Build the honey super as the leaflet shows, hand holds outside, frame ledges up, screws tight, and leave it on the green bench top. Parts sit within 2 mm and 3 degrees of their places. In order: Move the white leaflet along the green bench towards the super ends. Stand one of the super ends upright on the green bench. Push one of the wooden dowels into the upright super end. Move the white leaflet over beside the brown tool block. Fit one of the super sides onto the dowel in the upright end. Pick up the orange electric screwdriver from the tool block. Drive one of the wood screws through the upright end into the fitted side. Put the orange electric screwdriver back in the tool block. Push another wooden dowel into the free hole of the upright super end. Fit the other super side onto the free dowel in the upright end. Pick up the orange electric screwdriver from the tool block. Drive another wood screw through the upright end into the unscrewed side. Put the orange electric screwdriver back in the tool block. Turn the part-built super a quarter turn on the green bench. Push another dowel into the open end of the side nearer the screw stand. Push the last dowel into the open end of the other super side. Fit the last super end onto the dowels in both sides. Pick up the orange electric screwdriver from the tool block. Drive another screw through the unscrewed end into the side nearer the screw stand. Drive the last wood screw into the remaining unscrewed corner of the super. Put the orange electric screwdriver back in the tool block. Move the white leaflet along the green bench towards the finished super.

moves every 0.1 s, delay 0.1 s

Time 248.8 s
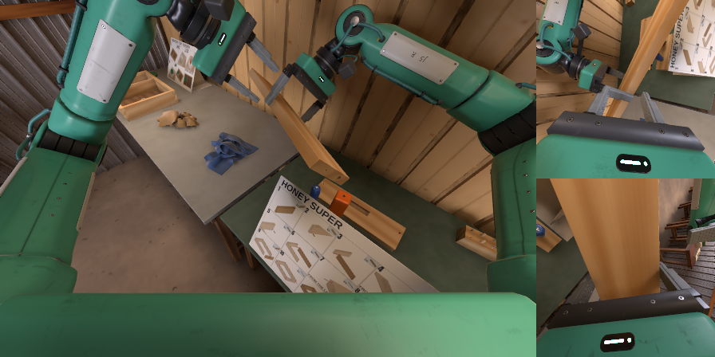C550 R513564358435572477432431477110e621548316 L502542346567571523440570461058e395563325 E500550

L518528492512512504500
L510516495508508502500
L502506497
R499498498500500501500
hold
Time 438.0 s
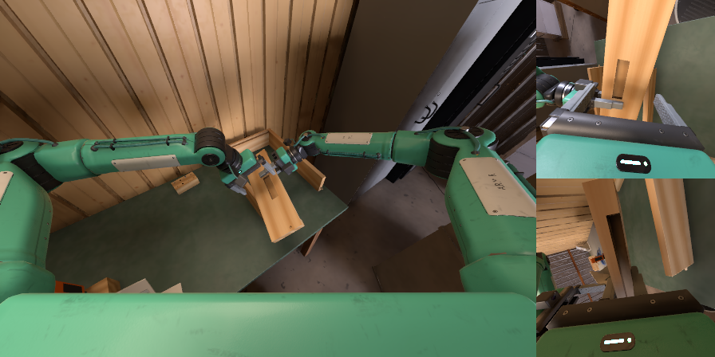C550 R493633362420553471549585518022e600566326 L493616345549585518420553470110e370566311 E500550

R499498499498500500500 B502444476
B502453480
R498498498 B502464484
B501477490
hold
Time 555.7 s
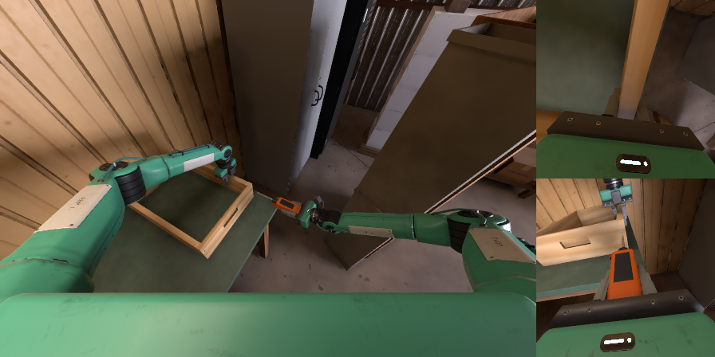C550 R518677357416527547549500587042e627604294 L451680397500600502548498588022e404590322 E500550

hold
hold
hold
R500498500
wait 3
R506486495 L500499498498501501526
R514475492
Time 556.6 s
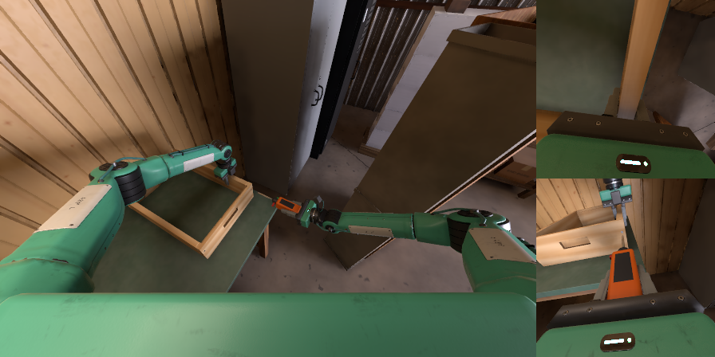C550 R518677357416527547549500587042e627604294 L451680397500600502548498588022e404590322 E500550

R524469493
R531468494 L500496498499500500500
R535471496 L500483499e498490503
R537474499 L499470499e493483504
R539476500 L499463499e491481503
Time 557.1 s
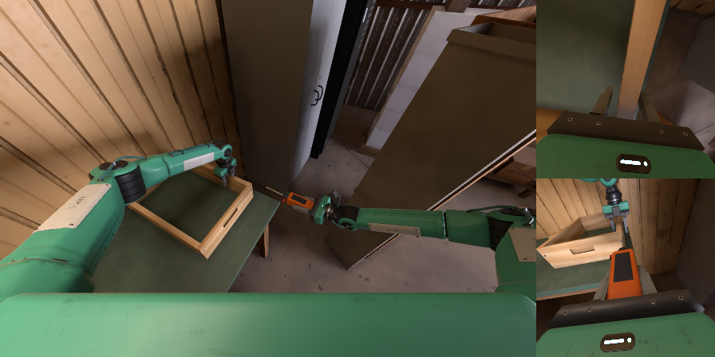C550 R531663355416527547549500587042e639591288 L451677397500600500548500588048e403588322 E500550

R540477501 L499462499
R539477501 L500460504
R536479501 L500461510
R522486500 L500467525
R508494500 L499475538
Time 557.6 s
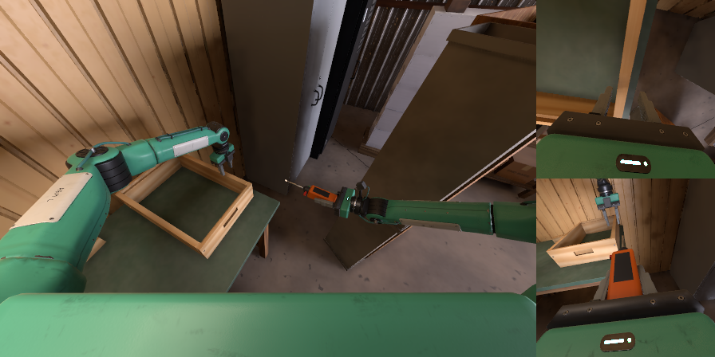C550 R551651356416527547549500587042e648574283 L451658399500600500548500588048e399579324 E500550

R500499500 L499483543
L499486542
L499490528
L500495510
hold
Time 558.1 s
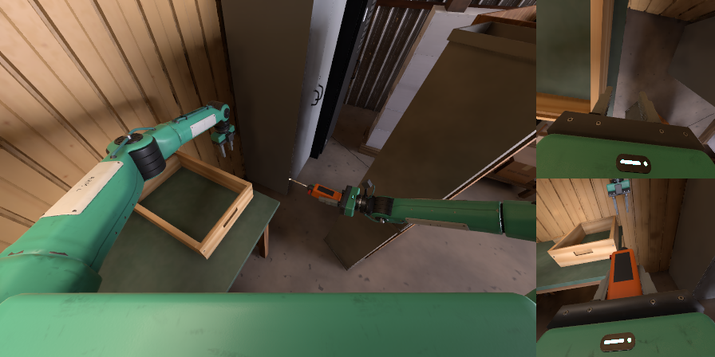C550 R553650356416527547549501587042e649572281 L451648419500600499548501588048e421575331 E500550

hold
hold
hold
hold
R499499499 L499499497
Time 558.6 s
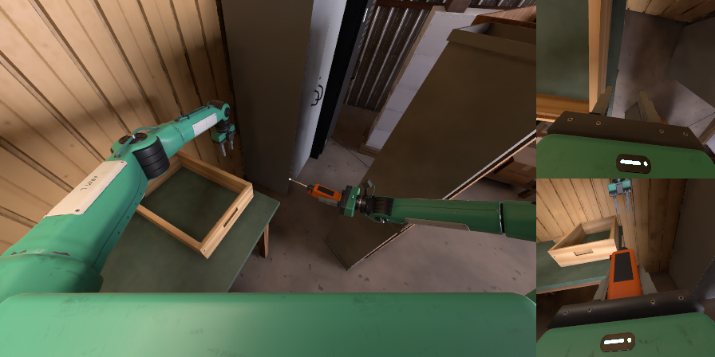C550 R553650356416527547549500587042e649572282 L451648419500600500548500588048e422575331 E500550

hold
hold
R499498499
hold
hold
B499501505
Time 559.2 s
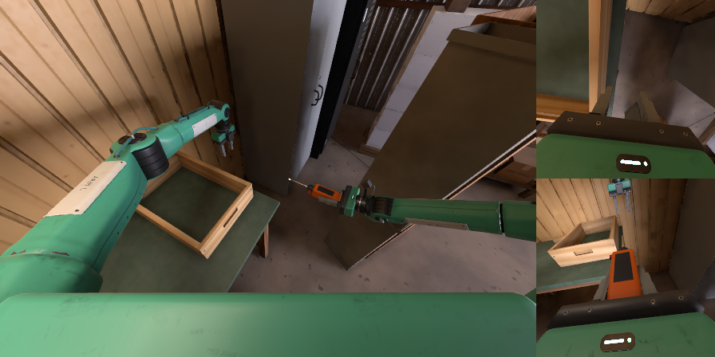C550 R553650356416527547549500587042e649572282 L451648419500600500548500588048e421575331 E500550

B496502512
B494504520
B492505528
B490506536
B487507544
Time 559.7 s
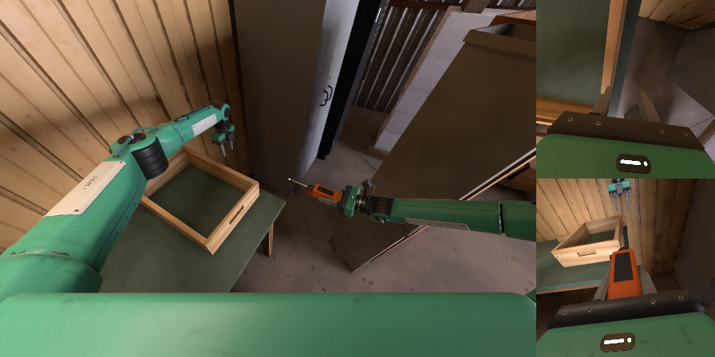C550 R553650356416527547549500587042e648572282 L450648419500600500548500588048e421575331 E500550

B485509551
B484510556
B482510563
B480511567
B479512572
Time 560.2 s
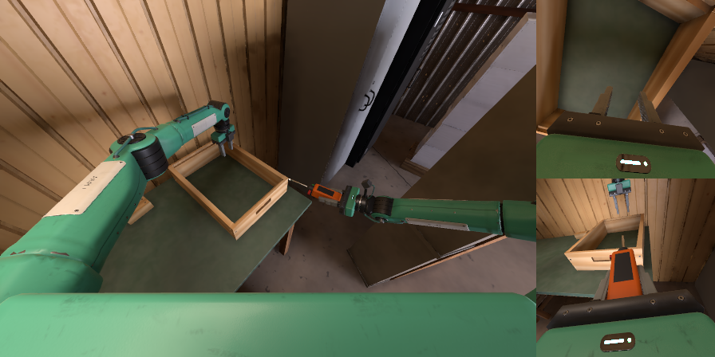C550 R553650356416527547549500587042e647572284 L451649419500600500548500588048e417575328 E500550

B478513577
B477513580
B476513582
B475513585
B474514586
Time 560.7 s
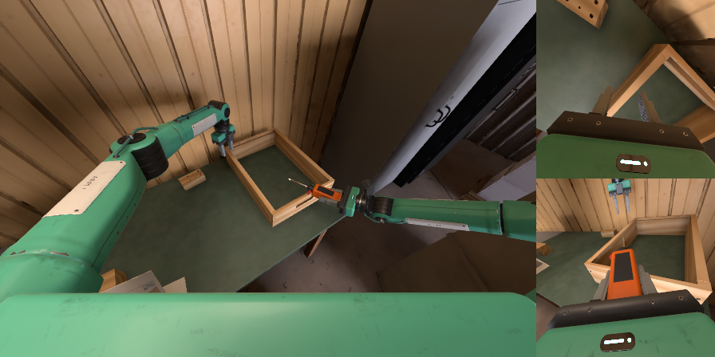C550 R553650356416527547549500587042e649572281 L451649419500600500548500588048e421575331 E500550

B475514585
B476514584
B476513584
B475513583
B476513581
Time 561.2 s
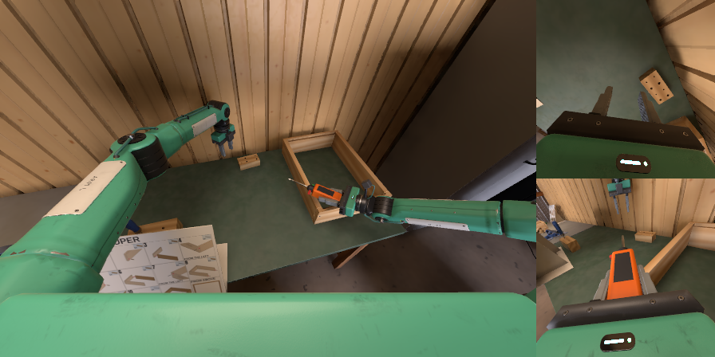C550 R553650356416527547549500587042e646572285 L451649419500600500548500588048e417575327 E500550

B478513577
B479512571
B480511567
B482510561
B484509557
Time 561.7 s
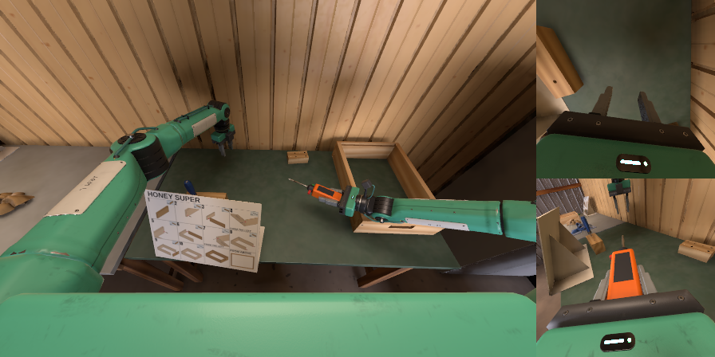C550 R553650356416527547549500587042e650572282 L451649419500600500548500588048e422576331 E500550

B486508549
B488507543
B490506534
B492505528
B495504520
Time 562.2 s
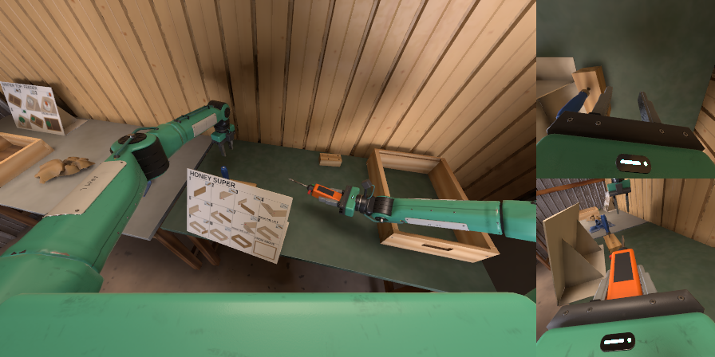C550 R553650356416527547549500587042e649572282 L451648419500600500548500588048e422576331 E500550

B497502512
hold
hold
hold
hold
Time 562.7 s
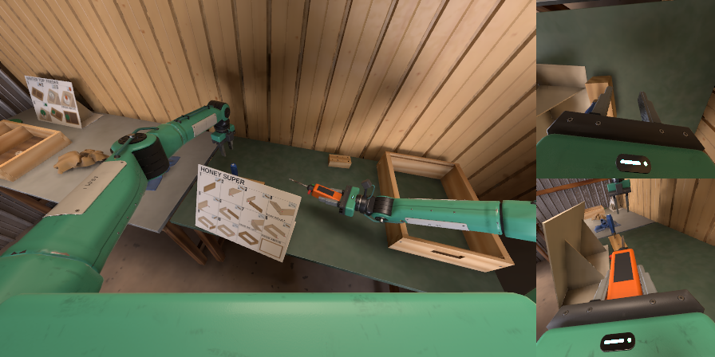C550 R553650356416527547549500587042e649572282 L451648419500600500548500588048e422576331 E500550

hold
R493493499493502501500 L482499497
R489487501486504502500 L467499497
R485483502482505503500 L457499497
R485484501482505503500 L458499498
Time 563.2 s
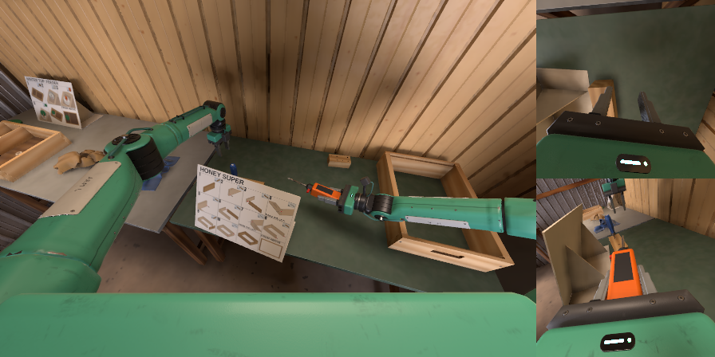C550 R551648356417530546551510585042e648570283 L444648419500600500548500588048e416576330 E500550

R486485501483506503500 L460499498
R487486502483506503500 L464498498
R486486502483506503500 L476498497
R485485502483507503500
R485486502483508502500
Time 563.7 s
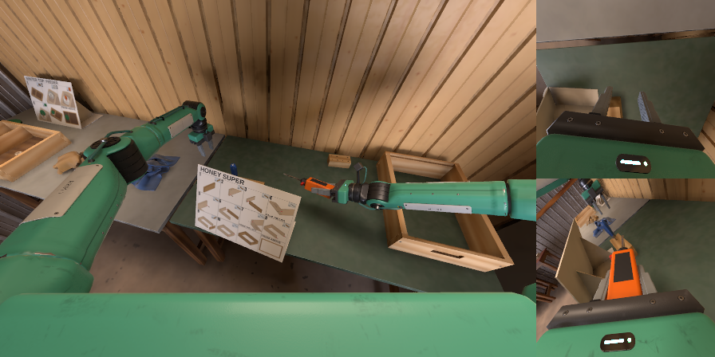C550 R544641358420541543558538572042e647561288 L426648419500600500548500588048e408576328 E500550

R484486502483507502500
R484486503483507502500
R483486503484508502500
R483487503484509502500
R484488502484509502500
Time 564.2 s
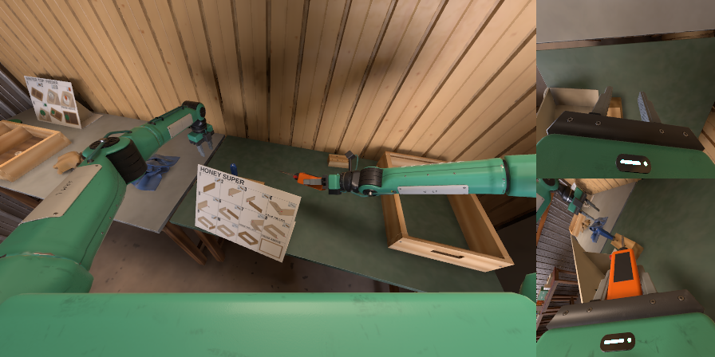C550 R536634360425553539566561544042e641551297 L426649419500600500548500588048e408576328 E500550

R483487503484509502500
R483488503485509501500
R482489504485510501500
R482489504485511501500
R482489503485511501500
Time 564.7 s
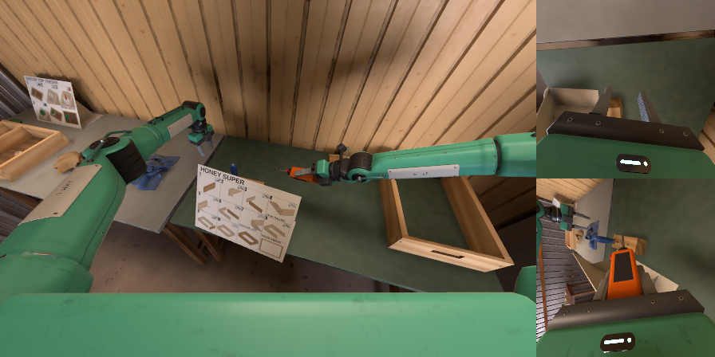C550 R527629363430562535569571512042e635546304 L426648419500600500548500588048e408576328 E500550

R482489503485511501500e487505513
R481489504485511501500e487509513
R482490505486511501500
R482490505487512501500
R482491505486513501500
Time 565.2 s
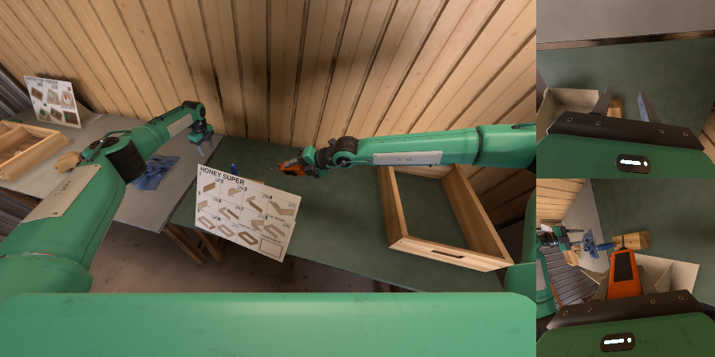C550 R519625366436570531568571481042e630548308 L426648419500600500548500588048e408576328 E500550

R482491506486512500500
R481492506486512500500
R481492506487513500500
R482493506487514499500
R482493506488514499500
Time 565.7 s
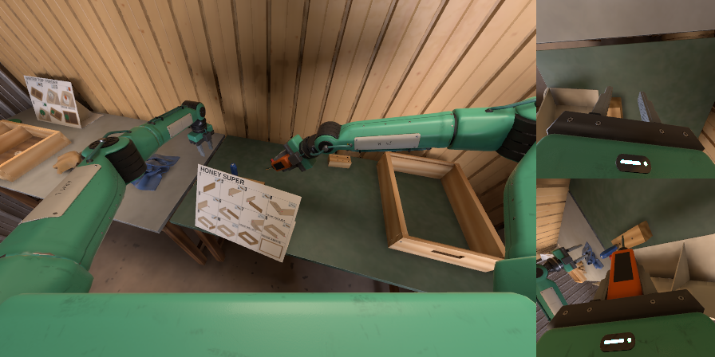C550 R510621370442578526560562448042e619544316 L426648419500600500548500588048e408576328 E500550

R482494507488513499500e473492515
R482494507488514499500
R482495507489514499500
R482496507489514499500
R482496507489515499500
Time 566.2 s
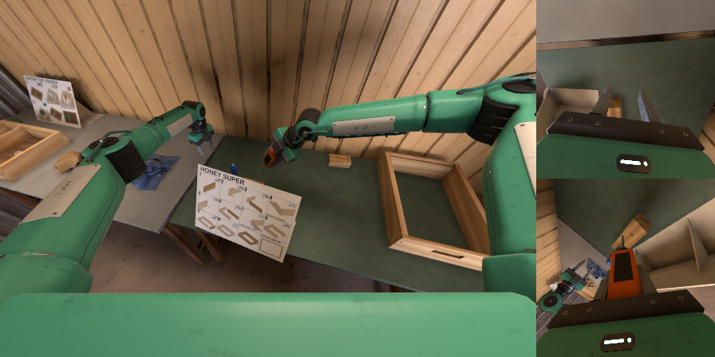C550 R500619374451584521544545423042e606540324 L426648419500600500548500588048e408576328 E500550

R483497507489515498500
R483498507489515498500
R483499508490515498500
R483499508490515497500
R483500507490516497500e465497509
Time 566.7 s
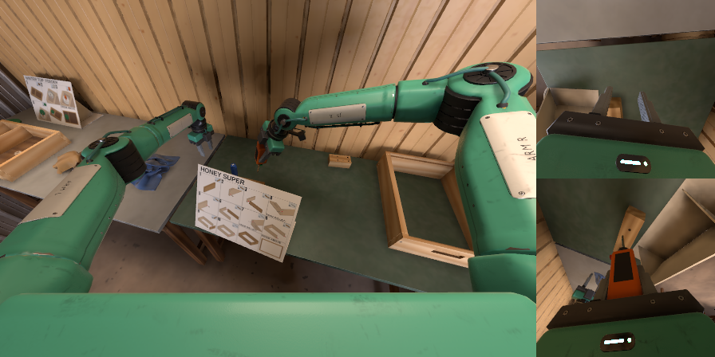C550 R491619379459590516521526406042e592538329 L426648419500600500548500588048e408576327 E500550

R484501507491516497500e466496507
R484502508491516497500e466502507
R485503508491516497500e467505506
R486505507492516497500
R488508506493515497500
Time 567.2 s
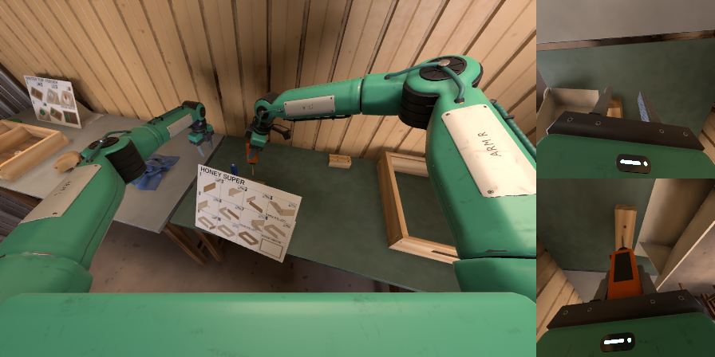C550 R481621384469595509491506401042e572537333 L426649419500600500548500588048e408576327 E500550

R491517504494512497500
R495525502497507498500
R498521500499503499500
R501511500500501500500
R501503499
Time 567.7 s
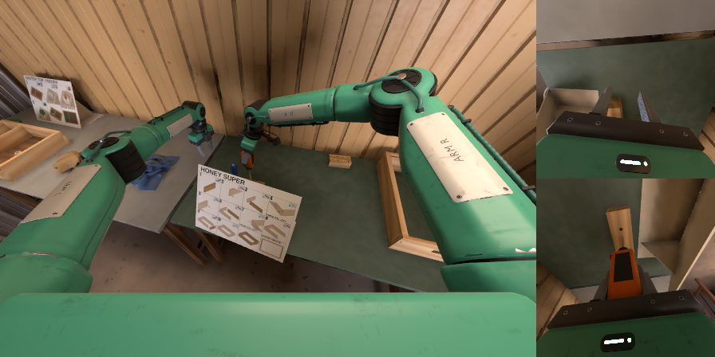C550 R477631386474596506476500403042e564543334 L426649419500600500548500588048e408576327 E500550

R501501498
hold
R502499498
hold
hold
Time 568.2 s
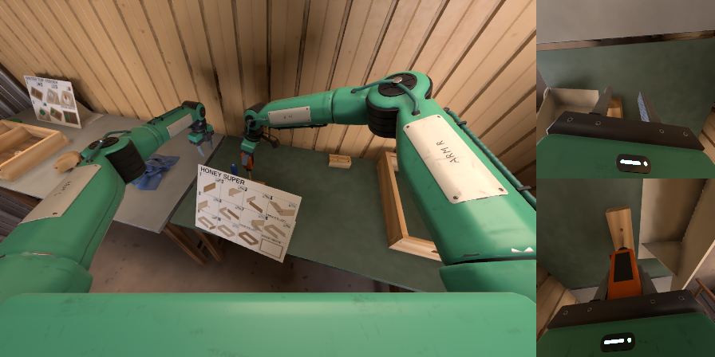C550 R477633386474596506476500403042e564544334 L426649419500600500548500588048e408576327 E500550

hold
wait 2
R501497498 L501497497
hold
L501497497
hold
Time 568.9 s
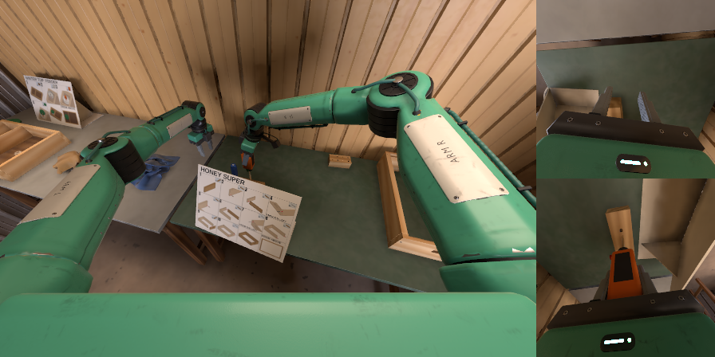C550 R477633386474596506476500403042e564544334 L426648418500600500548500588048e408576327 E500550

hold
R505506498500501501500
R508514499500502501500
R507517499500502501500
R504513499
R502511498
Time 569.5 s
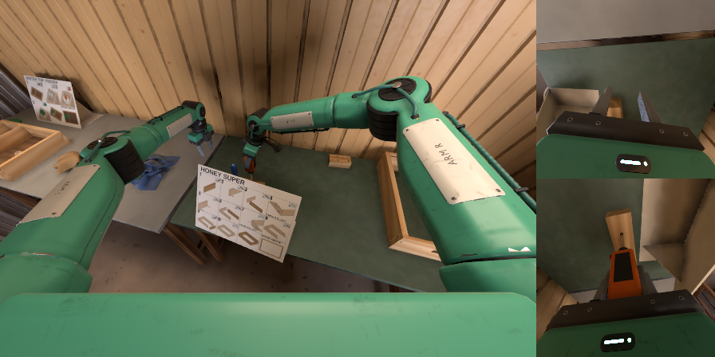C550 R479638386473596507474499403042e565547334 L426648418500600500548500588048e407576327 E500550

R501509498
R500505499
hold
hold
hold
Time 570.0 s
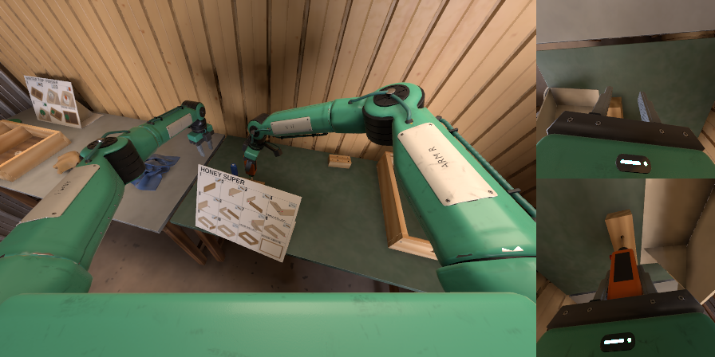C550 R479642387473596507474500403042e565549335 L426648419500600500548500588048e408576328 E500550

R501500499
hold
hold
hold
R501508498
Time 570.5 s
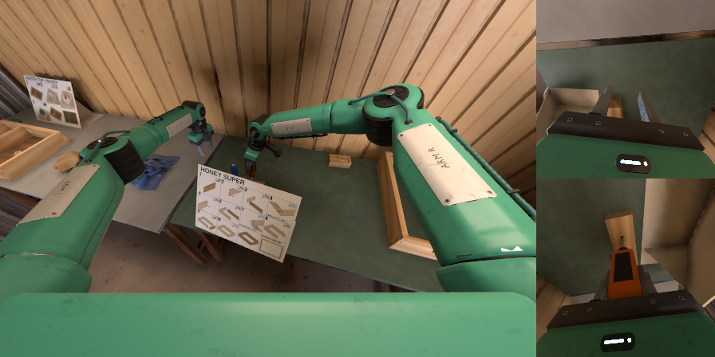C550 R479643386473596507474499403042e565550334 L426648418500600500548500588048e407576327 E500550

R501519498
R501524498
R501520499
R501515498
R501509498
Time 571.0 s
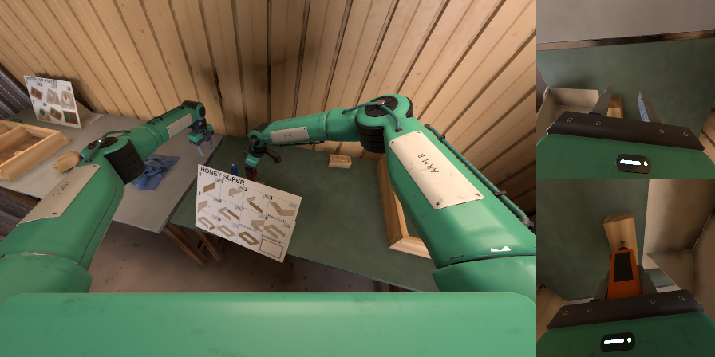C550 R479653386473596507474499403042e563557335 L426648418500600500548500588048e407576327 E500550

R501503498
hold
hold
hold
hold
R501499498500500500526
